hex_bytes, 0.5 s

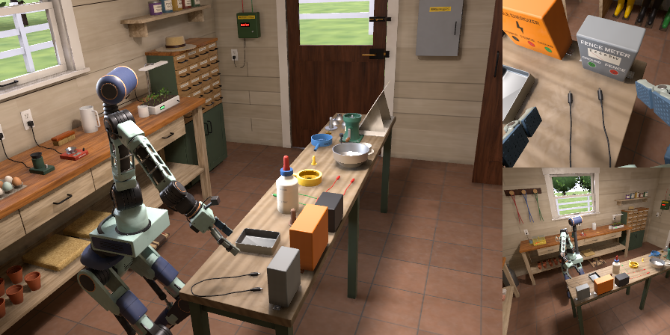R -122 889 1387, 64 76 6, 20 -9 -98, 138. Base. Camera 1078, -3 40 92, 100 7 0

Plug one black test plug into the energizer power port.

6778FA8787E283E99F000800800800
